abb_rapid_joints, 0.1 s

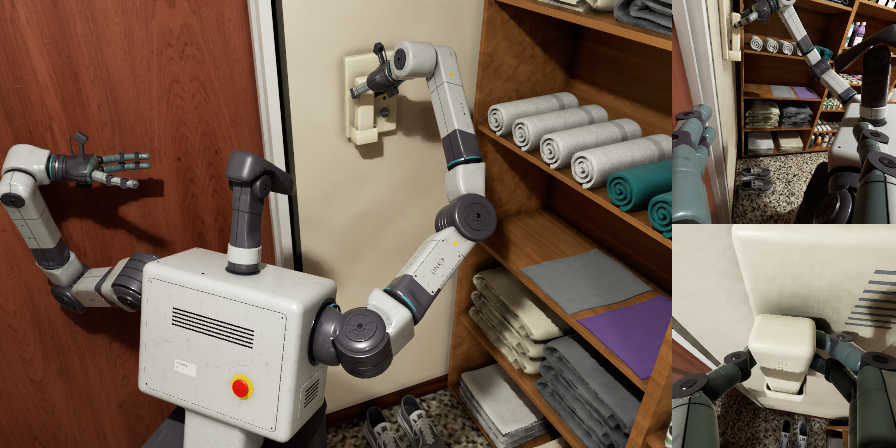R joints 128 23 -52 59 -85 81 -104, 724 -31 489, 49 68 -55, 82 -57 3, 41, tips 0 -29 144, 12 30 146, -12 28 146. L joints 42 57 83 137 150 -94 117, 259 330 420, 50 -85 -15, -85 -52 10, 126, tips 0 75 145, 12 -74 147, -12 -74 147. Torso joints 90. Camera -613 -554 981, 77 36 -53, 40 -92 -3
T_ROB_R: MoveAbsJ [128.4,23.3,-52.3,59.3,-85.2,80.7,-103.6], vmax, fine, tool0;
T_ROB_R: g_MoveTo 40.7;
T_ROB_R: Set_thumb [0.0,-28.8,144.5];
T_ROB_R: Set_index [11.5,30.3,146.3];
T_ROB_R: Set_middle [-11.5,27.6,146.1];
T_ROB_L: MoveAbsJ [42.1,56.8,83.4,136.9,150.4,-94.3,117.1], vmax, fine, tool0;
T_ROB_L: g_MoveTo 126.1;
T_ROB_L: Set_thumb [0.0,75.1,145.5];
T_ROB_L: Set_index [11.5,-74.1,146.5];
T_ROB_L: Set_middle [-11.5,-74.1,146.5];
Set_torso [90.1];

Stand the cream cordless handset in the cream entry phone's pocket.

T_ROB_R: MoveAbsJ [128.3,23.2,-52.5,59.1,-85.2,80.9,-103.7], vmax, fine, tool0;
T_ROB_R: g_MoveTo 26.2;
T_ROB_R: Set_thumb [0.0,-21.3,142.5];
T_ROB_R: Set_index [11.5,22.8,144.3];
T_ROB_R: Set_middle [-11.5,21.6,144.5];
T_ROB_L: MoveAbsJ [42.1,56.9,83.4,136.9,150.3,-94.3,117.1], vmax, fine, tool0;
